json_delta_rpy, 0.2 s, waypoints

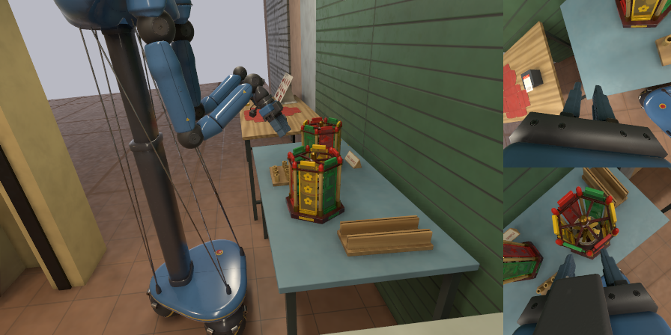R 476 -130 1094, 47 -27 -84, -49 -87 1, 50. L 423 426 1085, 45 27 -85, -42 -78 -47, 24. Base. Camera 322 -1198 1447, 1 91 -42, 99 -5 -9

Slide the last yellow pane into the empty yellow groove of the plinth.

{"done": true}
